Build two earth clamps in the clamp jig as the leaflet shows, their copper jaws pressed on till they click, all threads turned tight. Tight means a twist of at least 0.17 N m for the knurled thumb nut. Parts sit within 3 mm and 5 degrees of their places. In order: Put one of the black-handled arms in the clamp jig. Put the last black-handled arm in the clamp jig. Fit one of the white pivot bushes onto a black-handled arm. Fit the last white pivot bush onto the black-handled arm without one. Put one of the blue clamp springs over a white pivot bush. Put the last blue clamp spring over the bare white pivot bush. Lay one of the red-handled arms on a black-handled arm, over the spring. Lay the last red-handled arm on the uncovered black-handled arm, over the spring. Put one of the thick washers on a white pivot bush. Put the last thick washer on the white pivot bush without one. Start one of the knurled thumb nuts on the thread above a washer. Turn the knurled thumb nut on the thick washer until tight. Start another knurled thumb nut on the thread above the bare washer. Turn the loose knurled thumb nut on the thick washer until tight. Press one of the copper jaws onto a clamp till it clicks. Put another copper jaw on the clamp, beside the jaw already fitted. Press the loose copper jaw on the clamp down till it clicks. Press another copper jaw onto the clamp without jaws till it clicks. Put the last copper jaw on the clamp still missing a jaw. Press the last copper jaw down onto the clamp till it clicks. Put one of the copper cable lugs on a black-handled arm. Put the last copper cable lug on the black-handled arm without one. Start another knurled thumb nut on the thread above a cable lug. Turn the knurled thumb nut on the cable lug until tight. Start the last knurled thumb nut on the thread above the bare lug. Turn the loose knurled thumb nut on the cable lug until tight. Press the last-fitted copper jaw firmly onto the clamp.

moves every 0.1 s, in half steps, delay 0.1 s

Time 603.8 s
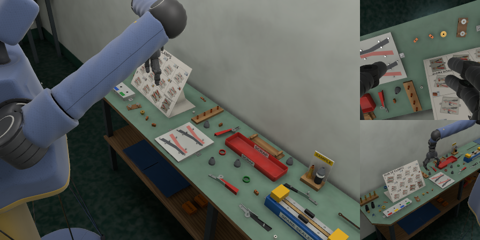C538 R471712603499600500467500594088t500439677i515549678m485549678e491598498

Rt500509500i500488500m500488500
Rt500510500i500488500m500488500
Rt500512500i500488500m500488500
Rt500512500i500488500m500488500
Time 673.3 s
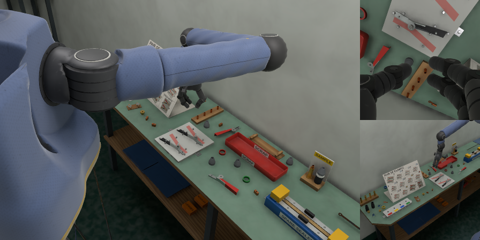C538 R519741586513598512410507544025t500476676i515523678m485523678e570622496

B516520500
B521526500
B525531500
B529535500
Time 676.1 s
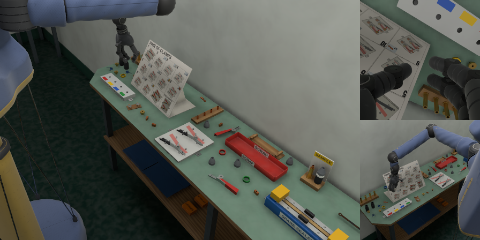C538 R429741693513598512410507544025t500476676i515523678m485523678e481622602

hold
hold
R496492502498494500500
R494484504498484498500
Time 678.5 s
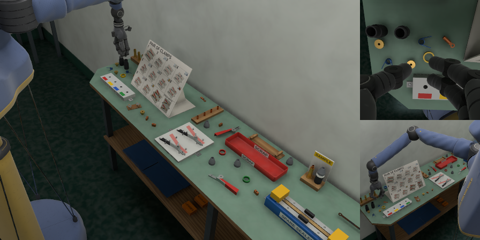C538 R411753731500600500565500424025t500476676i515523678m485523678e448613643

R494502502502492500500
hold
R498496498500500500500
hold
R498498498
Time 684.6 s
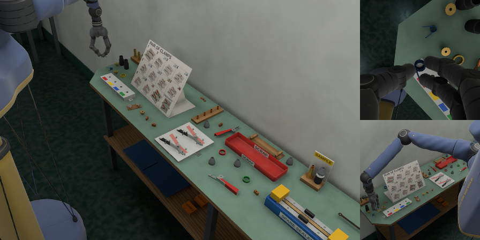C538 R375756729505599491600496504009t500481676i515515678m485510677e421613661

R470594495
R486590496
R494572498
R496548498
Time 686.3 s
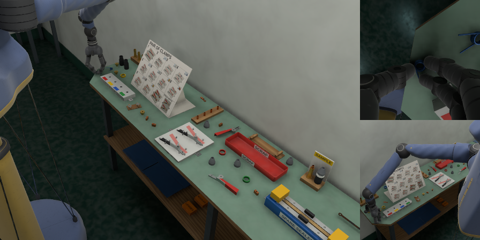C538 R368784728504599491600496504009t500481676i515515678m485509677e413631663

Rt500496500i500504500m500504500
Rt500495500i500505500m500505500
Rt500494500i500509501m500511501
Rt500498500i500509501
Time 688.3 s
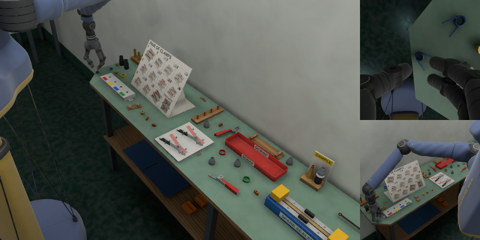C538 R367772728503600494593495463026t500475676i515524679m485523678e421628660

R486482496508584498500
R486480496508578500500
R488484494506566502500
R490488496504552502500
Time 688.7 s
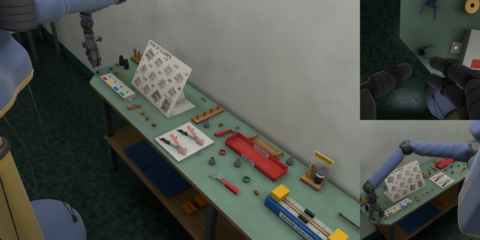C538 R364769728501600498554498416026t500475676i515523678m485523678e427633655

R494492498502534500500
R496494498500520500500
R496494500500510500500
hold
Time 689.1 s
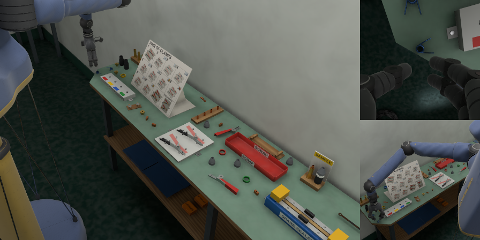C538 R363768728500600499533499406026t500475676i515523678m485523678e428635655

hold
R500508498502502500500
R504520500502508500500
R510536502502512502500
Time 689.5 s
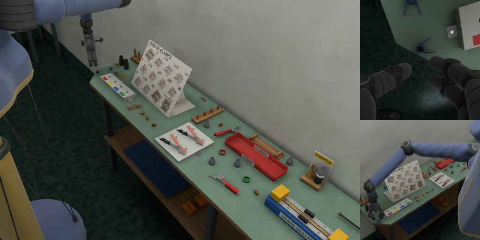C538 R364769728500600500531500405026t500475676i515523678m485523678e428636654

R512548506504516502500
R510550502504512502500
R502540500502506502500
R500528498502502500500
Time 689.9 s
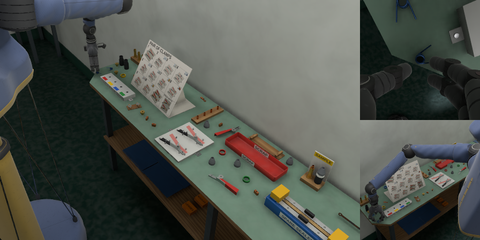C538 R366780729498600502522502403026t500475676i515523678m485523678e428644652

R498516500
R498506498e492504504
R498504496
hold
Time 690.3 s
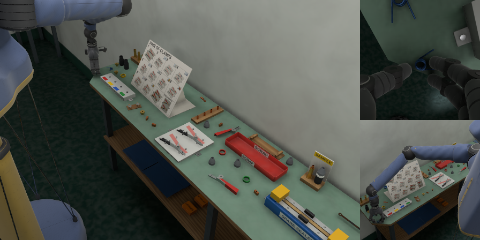C538 R366784729499600502522503402025t500475676i515523678m485523678e427645653

hold
hold
R498500500500504500500
R498500500500508500500
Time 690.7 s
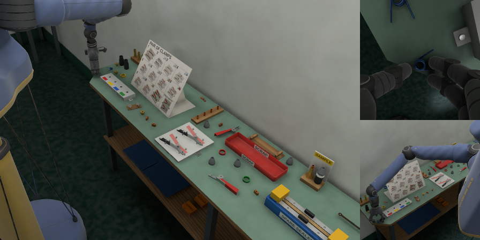C538 R366784729499600502521502402025t500475676i515523678m485523678e427645653

R498500500500508500500
R498500500500508500500
Ri500501500
hold
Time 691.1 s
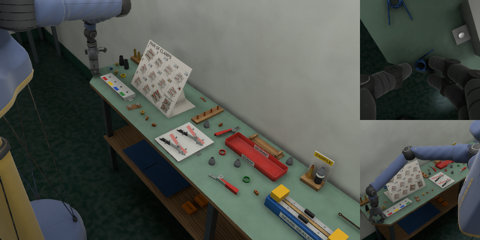C538 R366784729499600502515502401025t500475676i515523678m485523678e427645653

Rt500504500i500496500m500496500
Rm500495500
Rt500505500
Rt500505500i500495500m500495500
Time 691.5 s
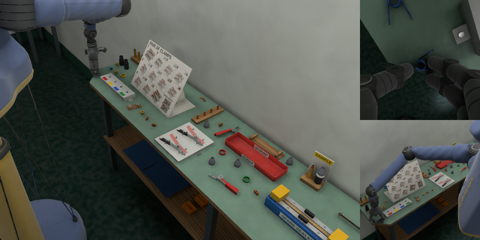C538 R366784729499600502515502401019t500479676i515520678m485520678e427645653

Rt500504500m500495500
Rt500504500i500496500
Rt500499500i500501500m500495500
Rt500499500m500495500
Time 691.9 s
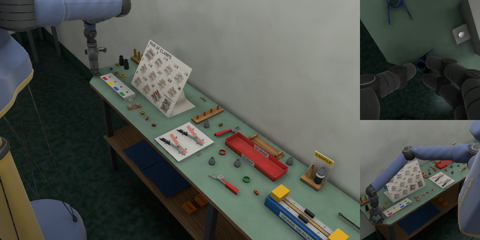C538 R366784729499600502515502401011t500483677i515518678m485515678e427645653

Rm500495500
Rm500495500
Rm500495500
Rt500503499i500498500m500499499
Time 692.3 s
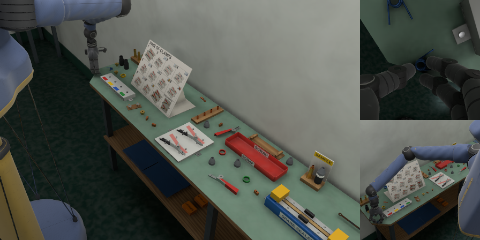C538 R366784729499600502515502401010t500481677i515519678m485509678e427645653

Rt500505499i500497500m500499499
hold
Ri500497499
Rm500499500
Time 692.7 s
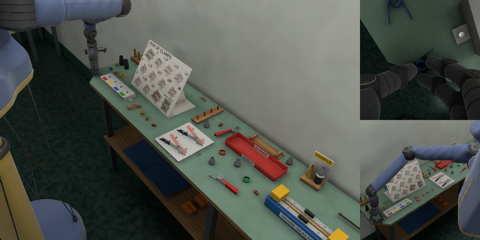C538 R366784729499600502515502401007t500484676i515518678m485508677e427645653

Rt500503499i500496499
hold
R500490498
R500476498500502500500
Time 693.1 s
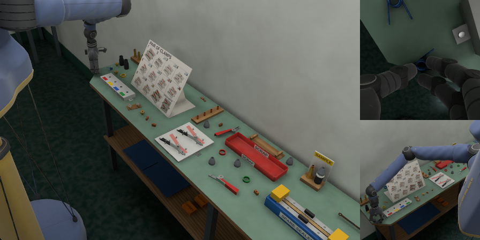C538 R366783729499600502515502401006t500484676i515518678m485507677e427645653

R500452496
R502432492500504500500
R515418477500512502500
R529420459500522502500
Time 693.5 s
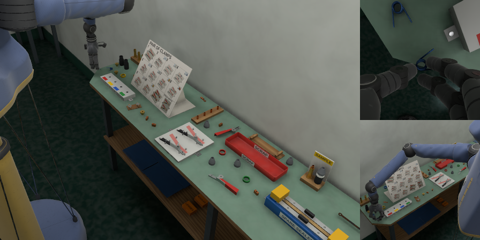C538 R368770727498600503510503401006t500484676i515518678m485507677e434638650

R546440442498530500500
R556466428498536502500e572486448
R565486414498542502500
R575494403496546502500
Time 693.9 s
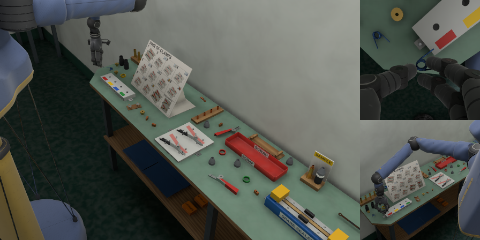C538 R381762712498600503483503402006t500484676i515518678m485507677e452634637

R579498397496548502500
R583498395496552502500
R581498395496552502500
R581498397498550502500e573498396
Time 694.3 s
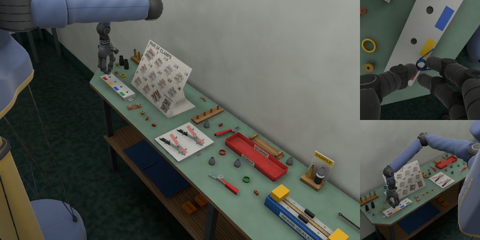C538 R399761689497600502447500415006t500484676i515518678m485507677e471636615

R581498395496550502500e568492392
R581498397496550502500e562494388
R581500397496550500500e558492384
R583498395496550500500e552488382
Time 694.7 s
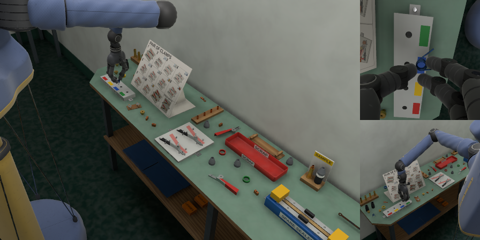C538 R418762666497600501418498442006t500484676i515518678m485507677e485633590

R581496395496550502500e548482376
R581498395496550502500e542478375
R581498397496550500500
R581498397496550500500
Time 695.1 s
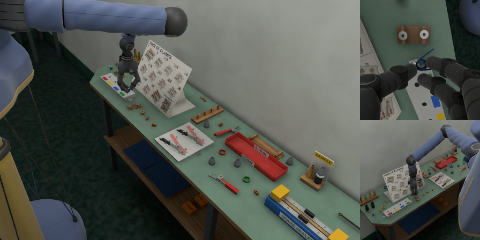C538 R436762643496600501403496478006t500484676i515518678m485507677e494629562

R581496397496550502500
R583496395496550502500
R581496395496550500500
R581498397496552500500i500495498
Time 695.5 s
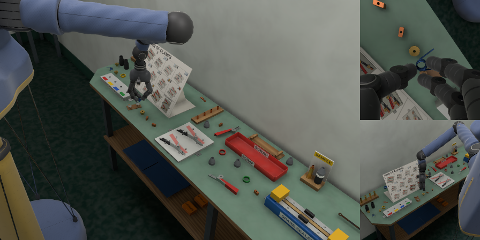C538 R455761620495600500402495517006t500484676i515518678m485507677e498622535

R581496397496550500500
R581496397496550500500
R581496395496550500500
R581496395496550500500
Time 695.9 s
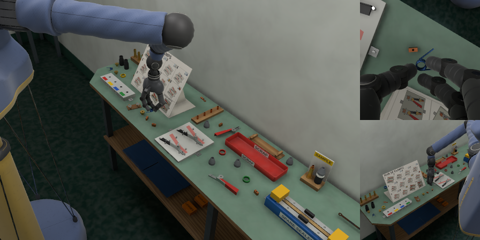C538 R474761597494600499416496554006t500484676i515518678m485507677e496613511

R583498395496550500500
R581498397496550500500
R581496397496550498500e477478421
R579496399496550498500
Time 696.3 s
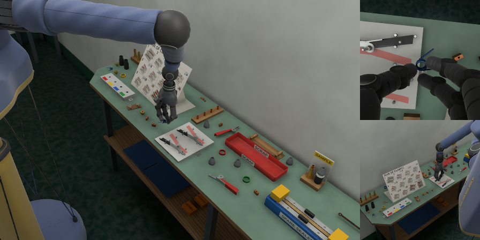C538 R492761574493600498443498582006t500484676i515518678m485507677e492605493

R571498410496546500500
R559502422496538500500
R542520443498526498500
R525538465498516498500
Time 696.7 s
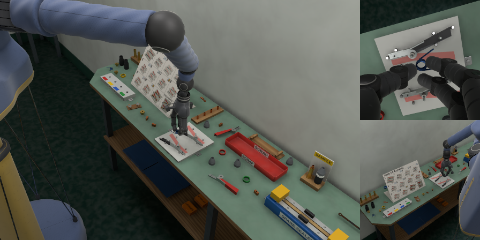C538 R506764558492600498469500595006t500484676i515518678m485507677e488602484

R511536484
R502524496500502500500
R498510498
hold
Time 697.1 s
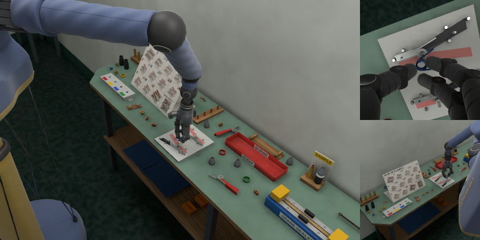C538 R508770555492600497472500596006t500484676i515518678m485507677e489603487

hold
hold
hold
R498498502
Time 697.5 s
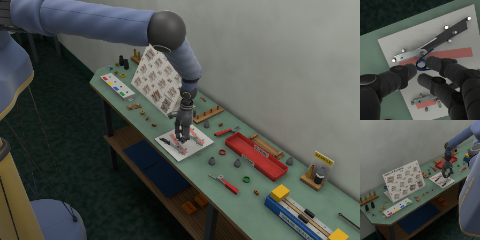C538 R508770555492600498472500596006t500484676i515518678m485507677e490603487

hold
hold
R496496500
hold
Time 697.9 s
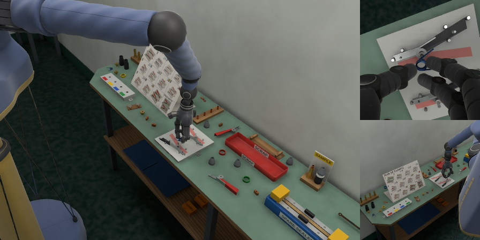C538 R508770556492600498472500596006t500484676i515518678m485507677e490603487

hold
R494500498500502496500
R490502496502502494500
R486504494502502490500e498508492
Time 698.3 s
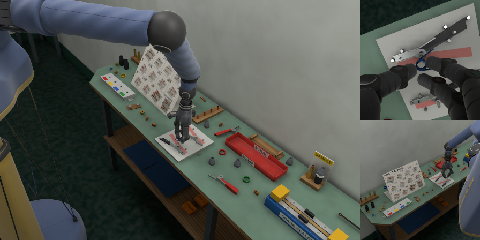C538 R507771556494600498473501596006t500484676i515518678m485507677e490603487

R486508494502502488500e500506498
R488512496502500492500e504504510
R492516496e507508516
R498512500500500498500
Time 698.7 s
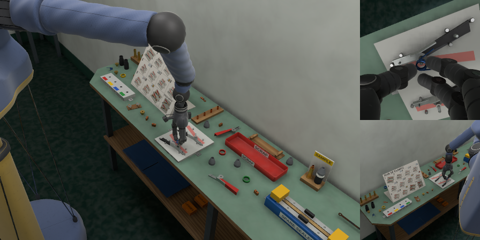C538 R505774555500600499473501596006t500484676i515518678m485507677e490604487

R498508502
R496504498
R496500498
hold
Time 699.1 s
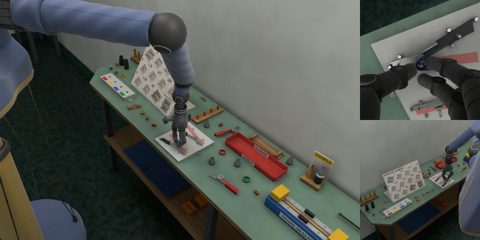C538 R505776555501600498474502596006t500484676i515518678m485507677e490604488

hold
R498498498500502500500
hold
R498500500
R498502500
